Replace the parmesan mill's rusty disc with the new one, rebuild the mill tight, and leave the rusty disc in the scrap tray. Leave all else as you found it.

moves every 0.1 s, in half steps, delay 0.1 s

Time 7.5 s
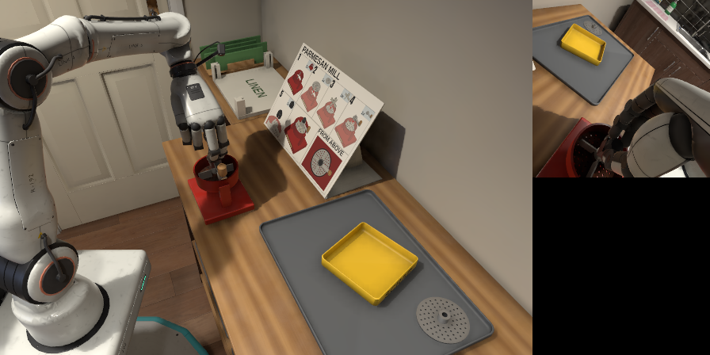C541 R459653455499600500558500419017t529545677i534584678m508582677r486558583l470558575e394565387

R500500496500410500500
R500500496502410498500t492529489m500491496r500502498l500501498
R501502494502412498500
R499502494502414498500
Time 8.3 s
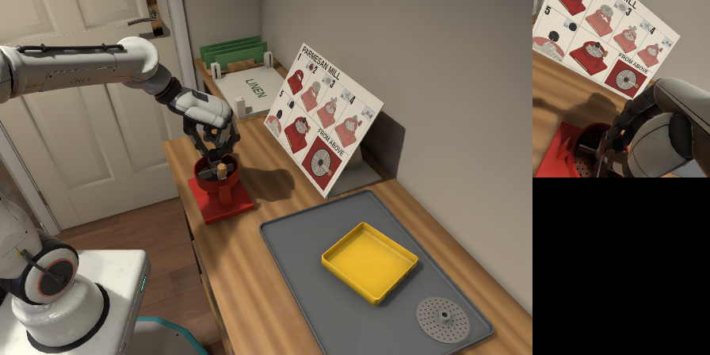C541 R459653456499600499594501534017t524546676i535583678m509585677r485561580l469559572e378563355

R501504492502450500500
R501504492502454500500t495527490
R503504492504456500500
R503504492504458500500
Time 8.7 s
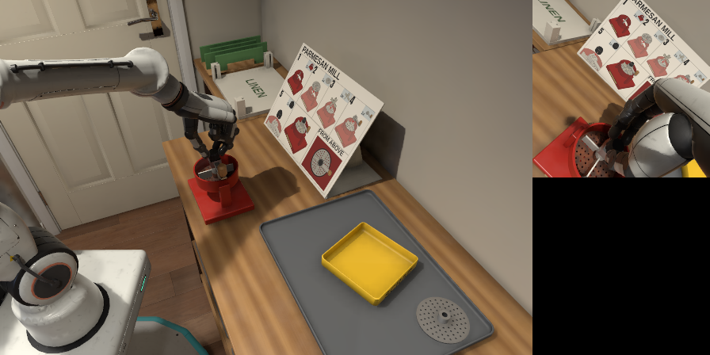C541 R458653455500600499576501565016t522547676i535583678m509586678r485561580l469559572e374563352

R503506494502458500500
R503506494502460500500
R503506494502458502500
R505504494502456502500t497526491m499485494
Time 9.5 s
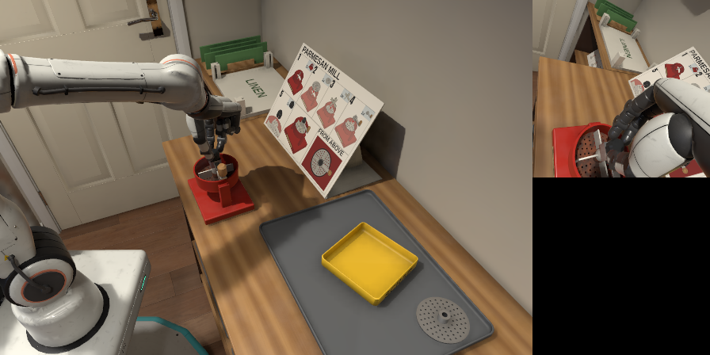C541 R458653455501600499519500598016t521547676i535583678m508586678r485561580l469559572e378562360

R504504498502438502500t497521493i497490496m500488495
R504504498502430502500t497516495i497492497m500490496r500500501l501500501
R506504499500420502500t496511497i498495498m500492497r500499502l501499502
R506504501500414504500t497506498i499497499m500495498r500499503l501499503
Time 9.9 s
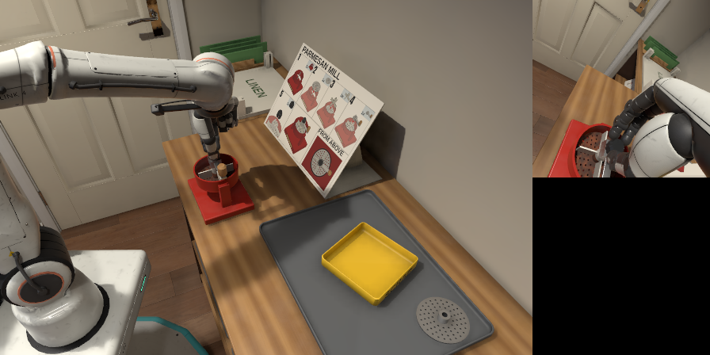C541 R458653455502600500467500594017t521546676i534583677m508586678r485560581l469559573e391562369

R506502501500412504500t498503499i499498499m500496499r500499504l501498504
R506502501500432504500r500499505l501498504
R504502500500468504500r500499504l501499504
R502502500498492504500m501497499r500499503
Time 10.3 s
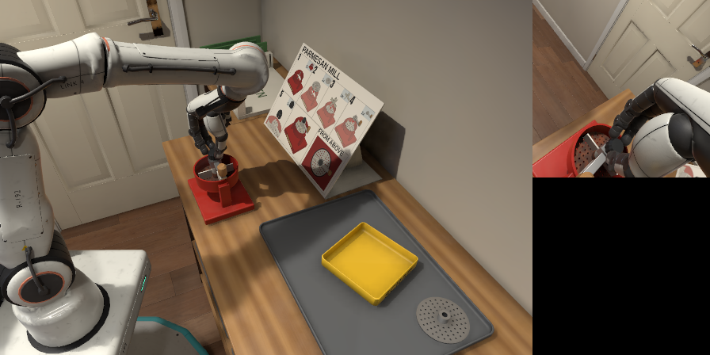C541 R459653455501600501427500569019t521545676i534585678m508586678r486559586l470557578e403565378

hold
hold
R502502498500504502500t499502500i500498500m500498500
R502500498500512500500t500501500i500501500m499500500r500500499
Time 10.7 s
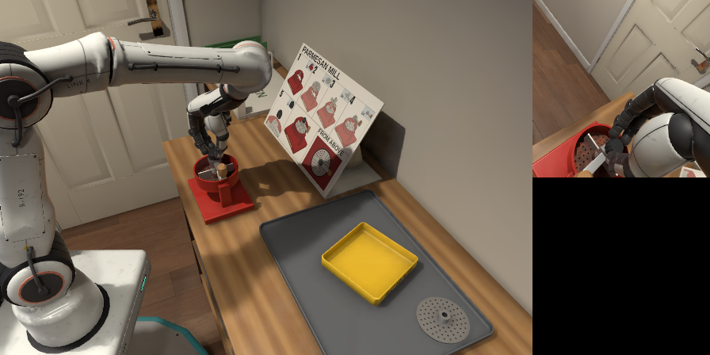C541 R459653455500600500427500569019t521545676i534585678m509586678r486558588l470557579e404565378

R500500498500538500500t500499500m499501500
R500498498500566500500t500498500i500502500m500501500
R500498498500584500500t500497500i500502500m500502500
R498496498500588500500t500497500i500502500m500503500
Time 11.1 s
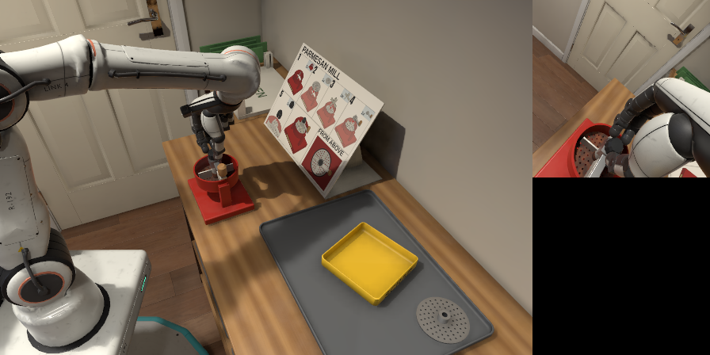C541 R459653455500600499462501593024t521543676i534588678m509588679r486558587l470557579e394563371

R498496498502582498500t500497499i499503499m500504499
R498496498502576496500t500499500m500502500
R496496498502566496500i500503500m500503500r500500502l500499501
R498496498502556498500r500500503l500500502
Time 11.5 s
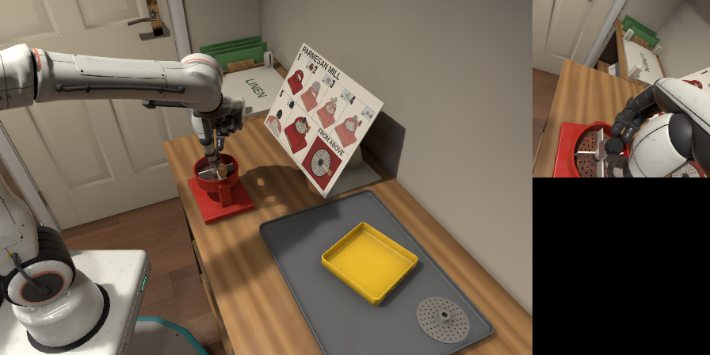C541 R459653455499600499517501599030t521540676i533591677m509592678r486558588l470557580e380562361

R498498498500550498500i500502501r500499504l501499503
R498498498500550498500t500499500r500500503l500500502
R498498500500546498500r500500503l500500502
R498496500500544498500l500500502
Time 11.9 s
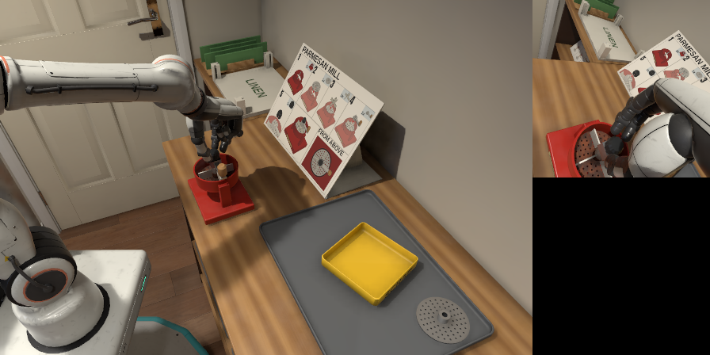C541 R459653455499600500551501586032t521540676i534593678m509593678r486558592l469556583e374563355

R498498498500544498500r500499502
R500498498500544498500
R500498498498542500500
R500498500498544500500
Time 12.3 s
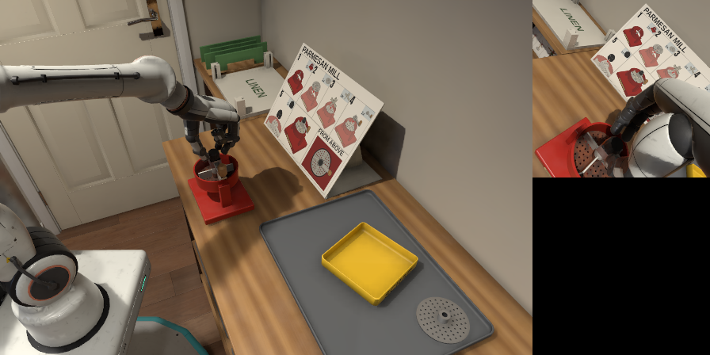C541 R459653455499600500576500565032t521540676i534593678m509593678r486557594l469556584e373563352

R500498500498546498500
R500498498498548498500
R500498498498558500500
R500498498498570500500
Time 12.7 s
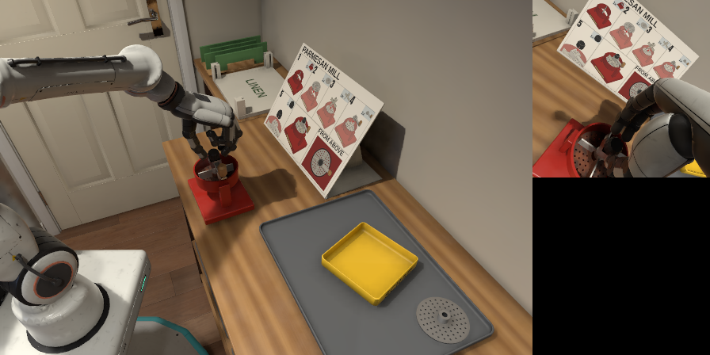C541 R459653455499600501594500533032t521540676i534593678m509593678r486557594l469556584e377563353

R502498500498578500500
R502500500496586500500
R500500498496588500500
R500500498496590500500
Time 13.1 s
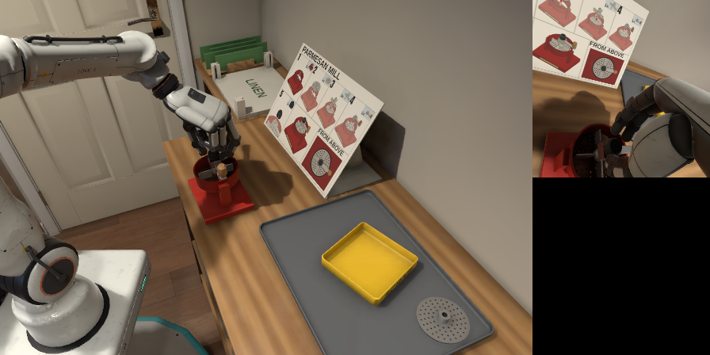C541 R459653455500600501596500473032t521540676i534593678m509593678r486557594l469556584e385562367

R500500498496590502500
R500500500498590502500
R498500500498592502500
R498502500498590502500
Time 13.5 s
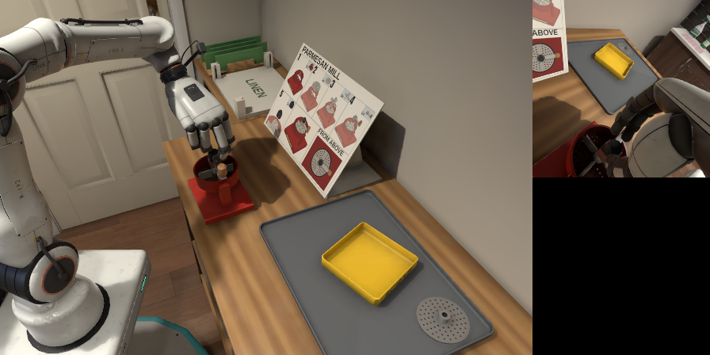C541 R459652455501600501558501419032t521540676i534593678m509593678r486557594l469556584e394565386

R500504500498588504500
R500506500498590504500
R500506500498572502500
R498504500500538502500
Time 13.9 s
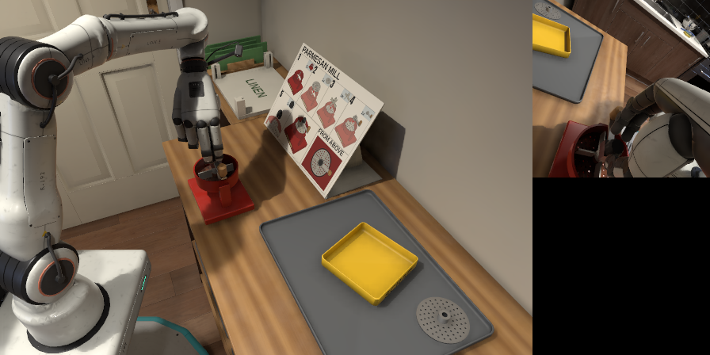C541 R459653455501600500500500400032t521540676i534593678m509593678r486557594l469556584e403571399

R498500498
hold
hold
Rt500504501i500495500m500494500
hold
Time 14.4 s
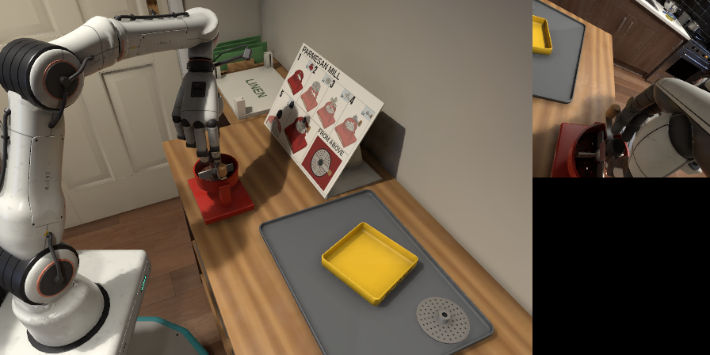C541 R459654455500600500496500400032t521540676i534593678m509593678r486557594l469556584e404572400

Rt500505500i500494500m500494500
Rt500500499i500494500m500494500
Ri500494500m500499500
Rt500502500i500499500m500498499
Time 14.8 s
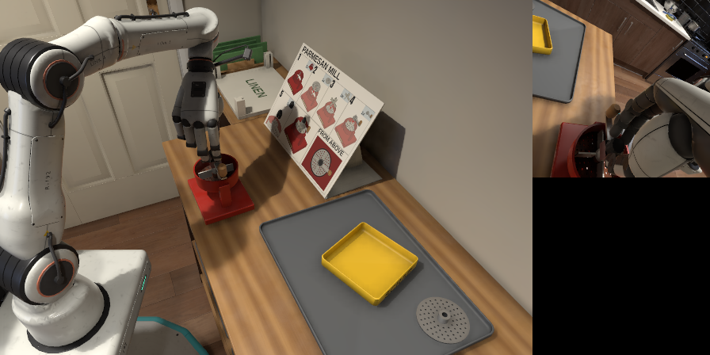C541 R459653455500600500496500400024t521541677i534585679m509587679r486557594l469556584e404572400

Rt501508499i500499499m500497498r500500499
Rt501512498i499497499m500495498r500500496l501501496
R498498498500484500500i499496498
R498498496500450500500i499495499m500494498r500500496
R498498496500422500500t501511497i499495498r500500496l501501497
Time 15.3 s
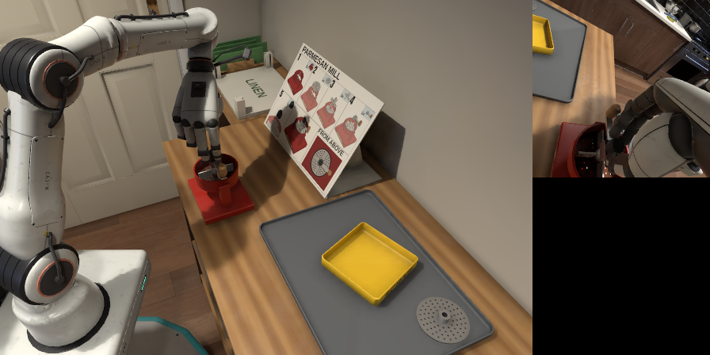C541 R459654455500600500505500400021t522543677i534585678m509586678r486557590l470557581e402570397

R498498496500412500500t500512497m500494498r500500496l501501497
R498500496500410498500t500514496i499494498r500501496l500501497
R498498496502410498500t499514496r500501496l500501497
R498498496502410498500r500501496l500501497
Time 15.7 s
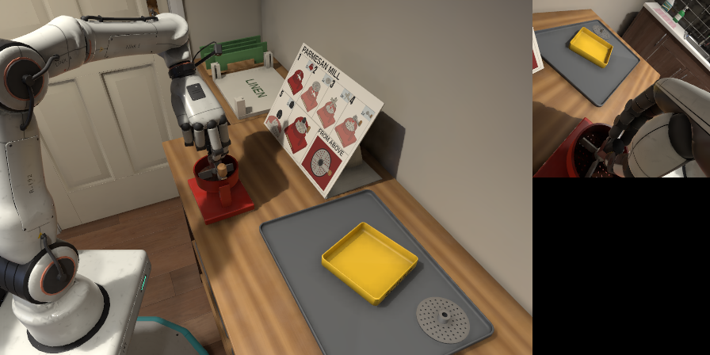C541 R459654455499600500565500424020t523543677i534585678m509585678r486557585l470558577e392564383

R501500494502412498500r500501496l500501497
R499500494502412498500
R499500494502412500500r499502498l500501498
R499500494502416500500
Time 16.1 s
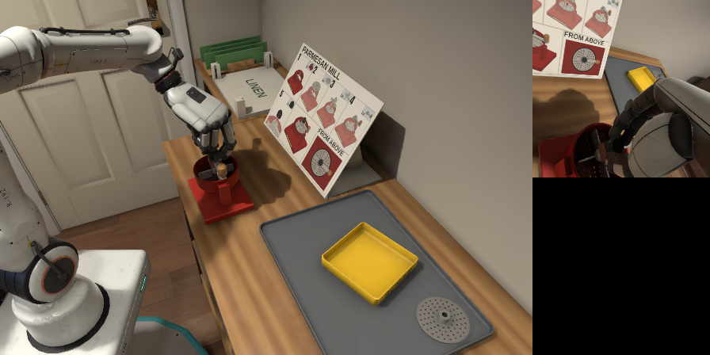C541 R459653455499600499598501481020t523543677i534585678m509585678r486558581l469559574e384562364

R499500494502420498500
R499502494504428498500t497514496r500502499
R499502494504440500500
R499500494502450500500
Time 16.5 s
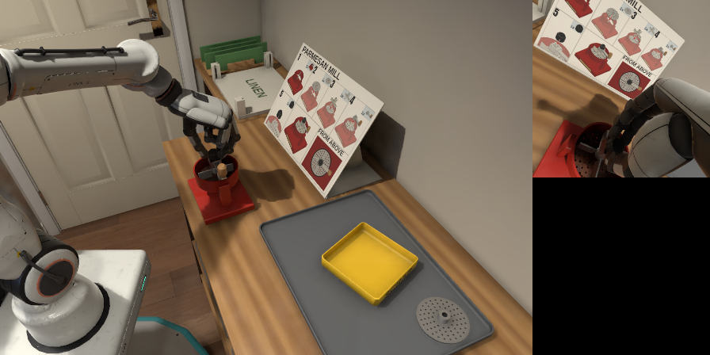C541 R459653455500600499593501537020t523544676i534585678m509586678r486560580l469560573e377563353

R499502494502454500500
R501502494504456500500t498512497m499493497
R501500494504456500500
R501502494502458500500
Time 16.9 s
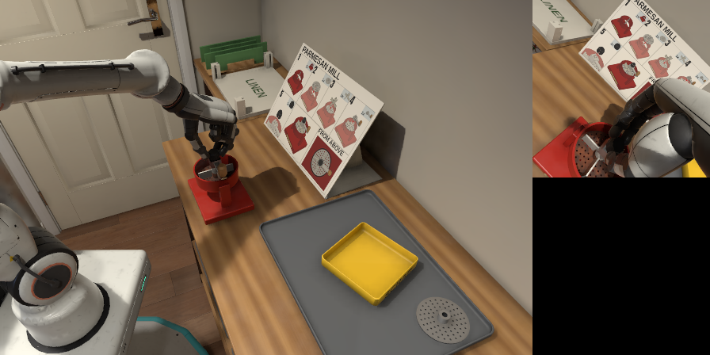C541 R459653455500600499574501567020t522544676i534585678m509586678r486561580l469560573e373563352

R501502494502460502500
R501500494502458502500
R501500494502456502500
R500500496502456502500
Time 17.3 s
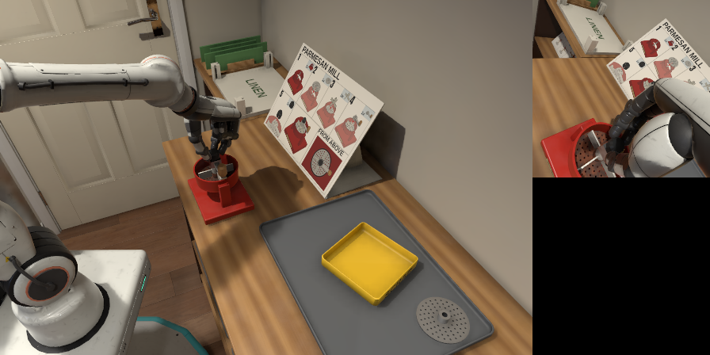C541 R459653455501600499549501587020t522544676i534586678m508586678r486561580l469560573e374563356

R500500496502454502500
R500500496502452502500
R500500498502446502500
R500500498502440502500
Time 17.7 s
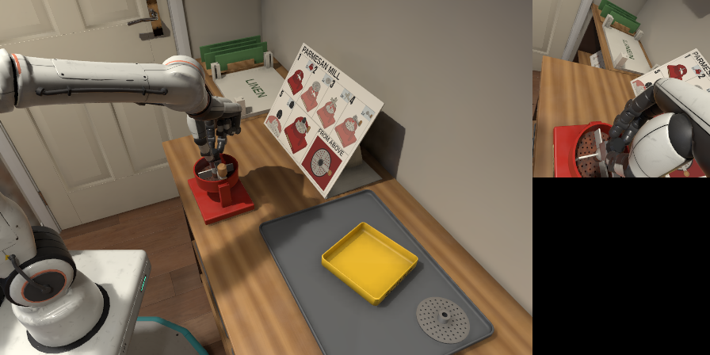C541 R459654455501600499516501599020t522544676i534586678m508587678r486561580l469560573e380562362

R500498496502432502500
R500498498502422502500
R500498498500414504500
R502498498500410504500
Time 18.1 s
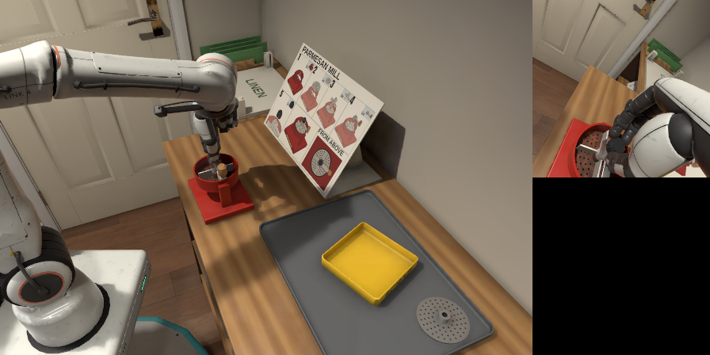C541 R458654455502600500463500593020t521544677i534585678m508586678r486561580l469560573e394563371

R502500498500424504500
R500498498500460504500
R500498500
hold
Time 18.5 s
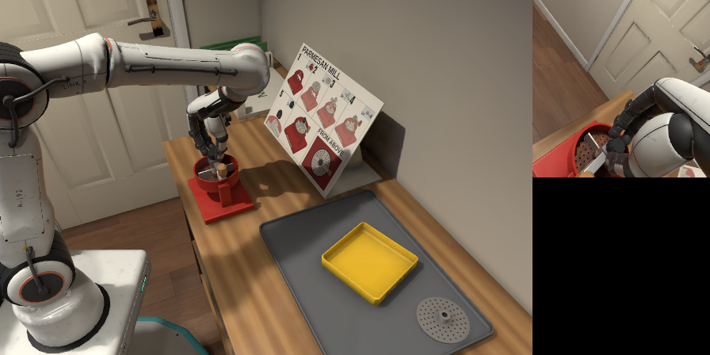C541 R459654455501600501427500568020t521544677i534585678m508586678r486561580l469560573e404565378

Rt498509498i499495499m501494498
Rt499505499i500497499m500497499
R500498498500504500500t500501500i500499500m500499500
R500496498500518500500t500499500i500501500m499501500
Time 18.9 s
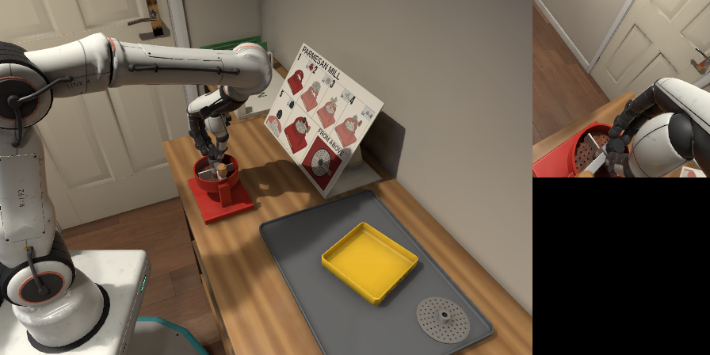C541 R459654455500600500427500569021t521543677i534585678m509587678r486561580l469560573e404565378

R498494498500548500500i500502500m500502500
R498494498500572500500t500498500i500502500
R498496496500584498500t500498500i499502500m500503500
R498498496500584498500t500496500i499506500m500505500r500498503l501498503
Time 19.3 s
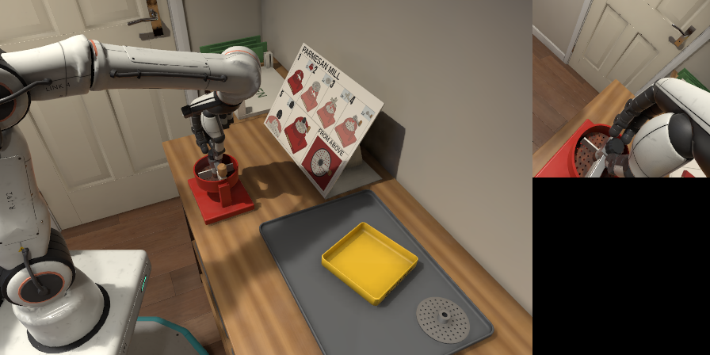C541 R459653455499600499460501592026t521541677i534588678m509589679r486561580l469560573e392562370

R498498498502576498500t500499500r500496505l500498504
R498498498502570496500r500497509l501497508
R498498496500562496500r500500506l500499505
R498496496500554496500r500500504l500500504
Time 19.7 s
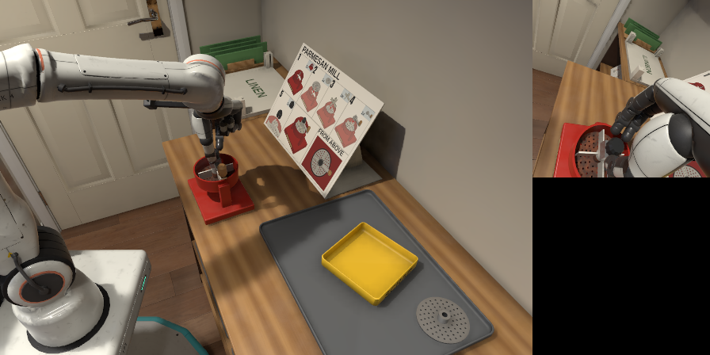C541 R459653455499600499515501599032t521539677i533593678m508593679r486557587l469557579e379562361

R498498498500548496500r500500503l500500502
R498498498500544496500r500500503l501500502
R498498498498544498500r500500503l501500502
R498498498498544498500r500500503l501500502
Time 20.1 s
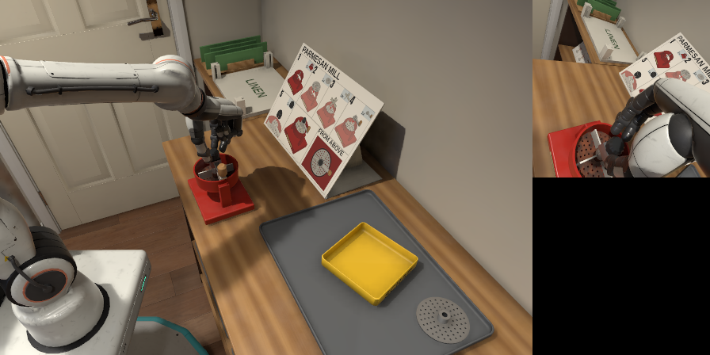C541 R459653455499600500549501587032t521540677i533593678m508593679r486558591l469557582e374563355

R500498498498542498500l500499502
R500498498500542498500
R500500498498542498500l500499501
R500500498498544498500
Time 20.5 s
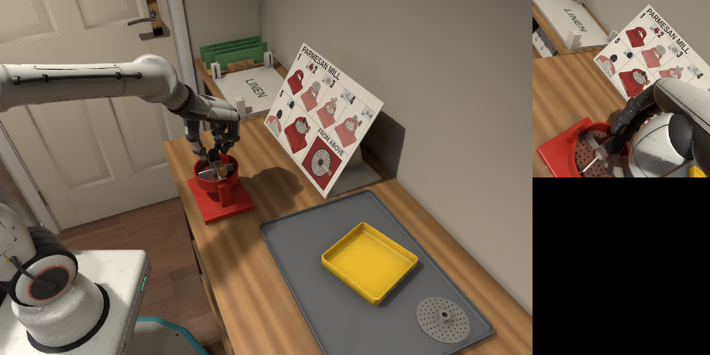C541 R459653455499600500574501567032t521540677i533593678m508593679r486557594l469556584e373563352

R500498498498546498500
R500498498498548498500
R502500498496558498500
R502498498496568498500
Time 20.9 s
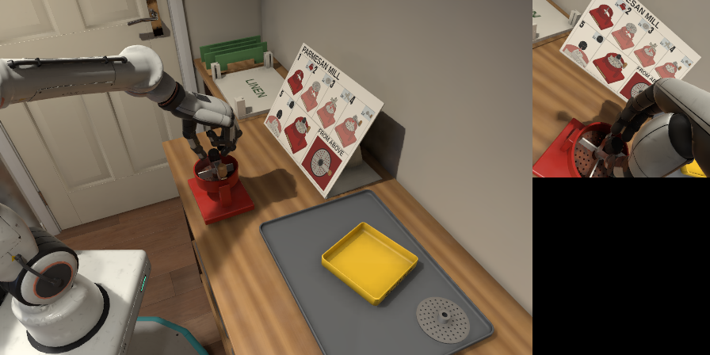C541 R458653455499600501593500536032t521540677i533593678m509593679r486557594l469556585e377563354

R502498498498578498500
R500498498498584500500
R500500500496588500500
R500500500496590502500
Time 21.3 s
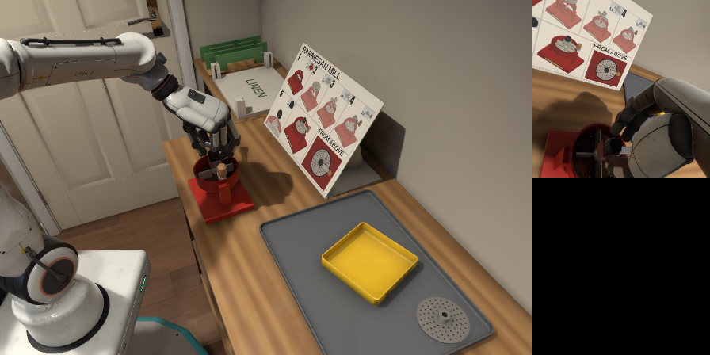C541 R459652455500600502597500477032t521540677i533593678m509593679r486557594l469556585e385562367

R500500500496588502500
R500500498496590502500
R500502500496588502500
R500504500498590502500
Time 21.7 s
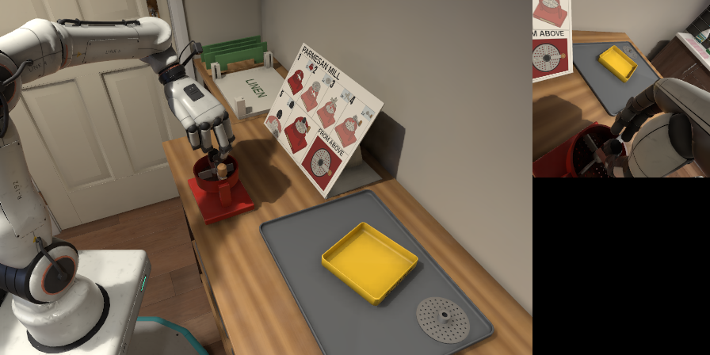C541 R459652455501600501562500421032t521540677i533593678m508593679r486557594l469556585e394565387

R500504498498588502500
R498504498498588504500
R500504500500564504500
R500504500500530502500
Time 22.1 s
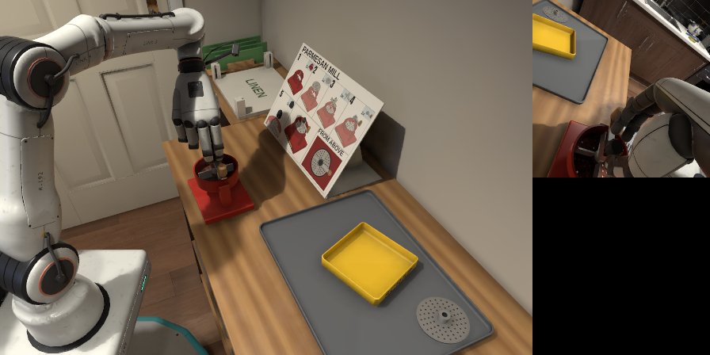C541 R459653455501600500503500400032t521540677i533593678m508593679r486557594l469555585e404571399

R498500498500508502500
hold
Rt500502500i500498500m500498500
Rt500506500i500494500m500494500
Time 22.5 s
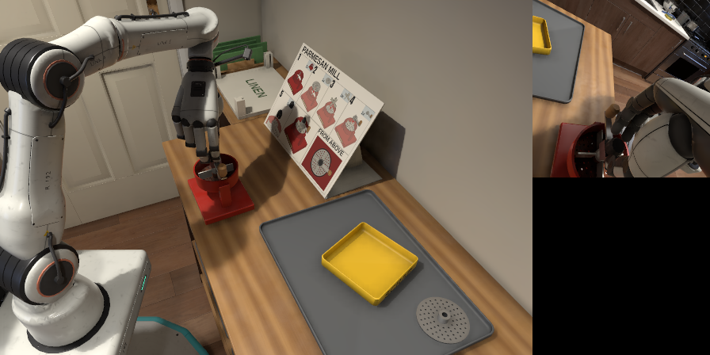C541 R459653455500600500495500400032t521540677i533593678m508593679r486557594l469556585e405572400

Ri500494500
Rt500502499i500494499m500494499
Rt500500499i500494499m500494499
Rt500503499i500499499m500498499
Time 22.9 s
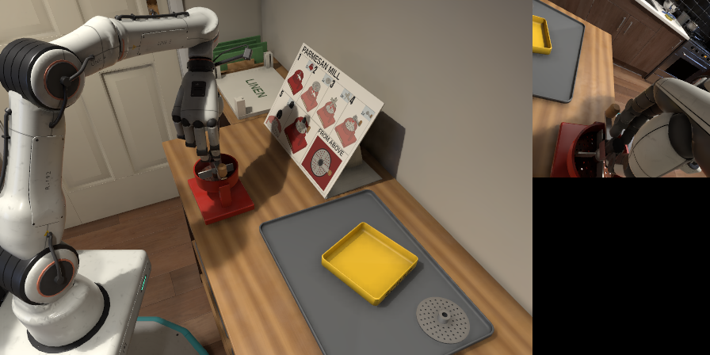C541 R459653455500600500495500400023t521542677i534586678m509586679r486557594l469556585e405572400

Rt501509498i500498499m500498498r500500498l501500499
Rt501514497i499496499m500496498r500500496l501501496
Rt501515497i499494499m500494498r500500496
R498498496500476500500r500500496l501501496
R498498496500440500500i499494498r500500496l501501497
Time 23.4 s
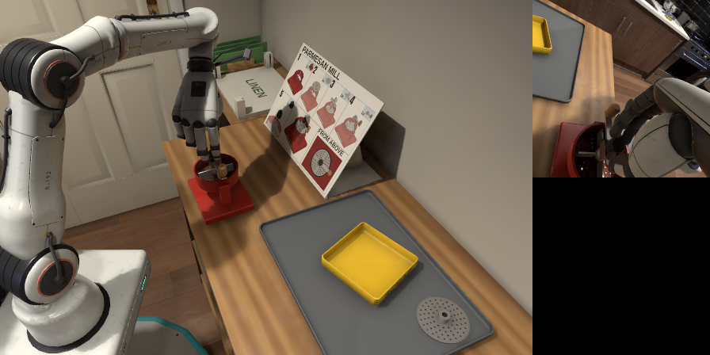C541 R459653455500600500497500400021t521544677i534586678m509587678r486557590l470556581e403571399

R499500494500418500500r500500496l501501497
R498500496500412498500t501514496r500501496l500501497
R498500496502412498500r500501496l500500497
R499500494502410500500r499501496l500501497
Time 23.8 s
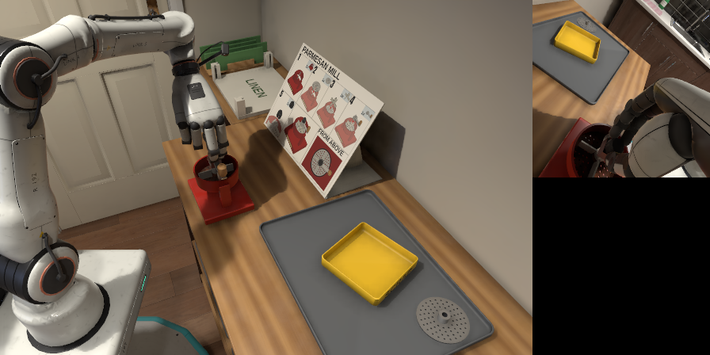C541 R459653455499600500554500416021t522544677i534586678m509586678r486558585l470558577e394565386

R501500494500410500500
R501500494500410498500r499501497l500501497
R499500494502412498500
R499500494502412498500
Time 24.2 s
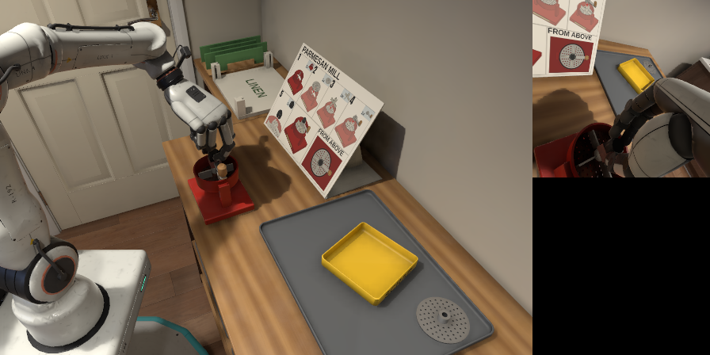C541 R459653455499600499595501468021t522544677i534586678m509586678r486559581l469559573e385562367

R501502494504414498500t499514496r500502499l500501499
R499502494504420500500
R499502494502428500500
R501502494502440500500
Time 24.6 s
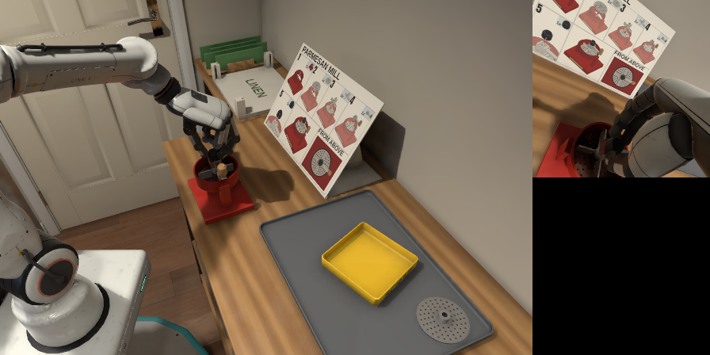C541 R458653455499600499596501530020t523545677i534587678m509586678r486560580l469560572e377563354

R501502494504450500500
R500502496504454500500
R498502496504456500500
R498502496504458500500
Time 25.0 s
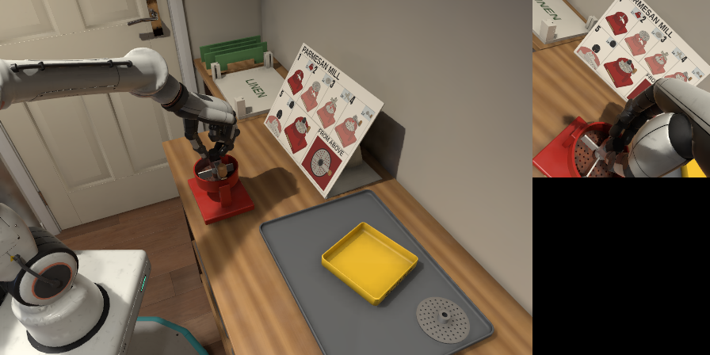C541 R459653455500600499577501563020t522545676i534587678m509587678r486560580l469560572e374563352

R500502496502458500500
R500502496502458500500
R500502496502458502500
R500502496502456502500
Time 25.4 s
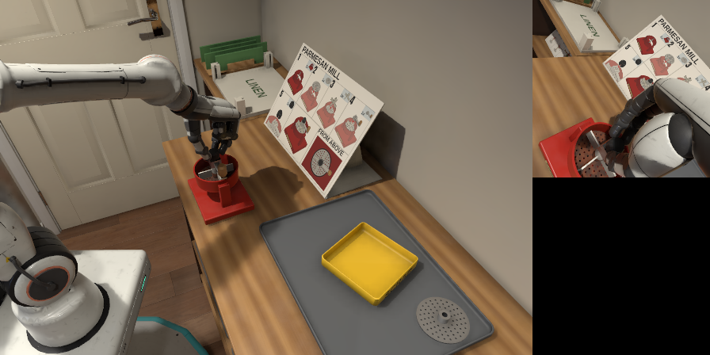C541 R459653455501600499553500585020t522545676i534587678m509587678r486560580l469560572e374563355

R500502498502454502500
R500500498502454502500
R500500498502450502500
R500500498502442502500
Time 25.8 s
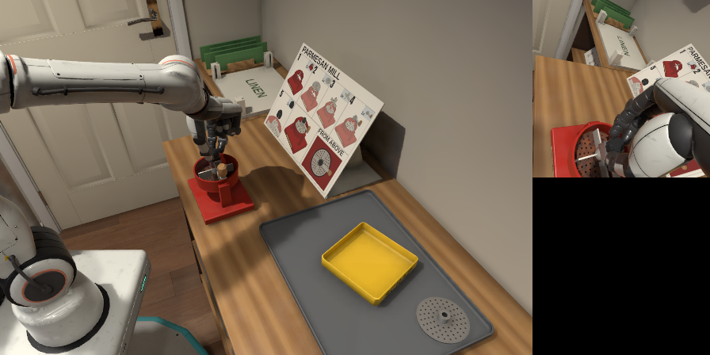C541 R459653455501600499522501598021t522545676i534587678m509587678r486560580l469560572e379562360

R500500498502436502500
R500500498502428504500
R500500498500418504500t499512497m500494497
R500500498500412504500
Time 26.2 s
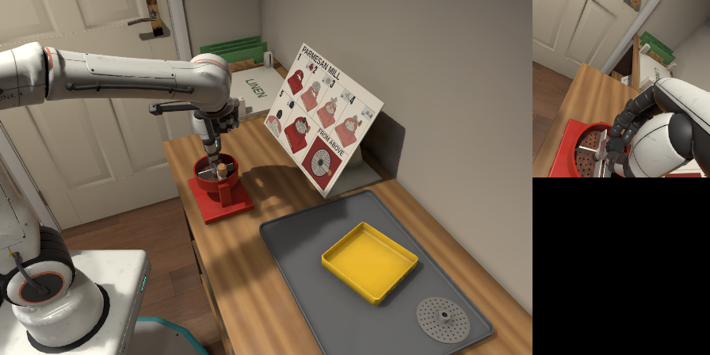C541 R459653455502600500471500596021t521545676i534587678m509587678r486560580l469560572e392562370

R498500500500414504500
R500500500500440504500
R500500500500472504500
hold
